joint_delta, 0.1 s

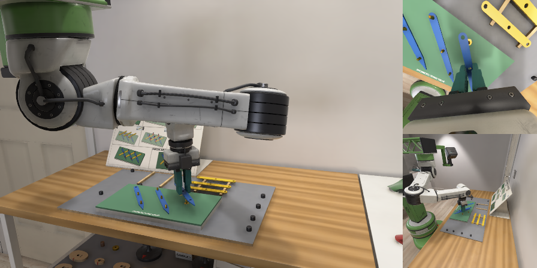R joints 66 83 -102 119 -102 83 7, 680 -41 69, 0 0 -100, 74 -68 0, 15. Torso joints 415. Base. Camera -76 -484 461, 87 43 -25, 44 -90 -4

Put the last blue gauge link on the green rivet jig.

R524493486503487492513485 B500500500
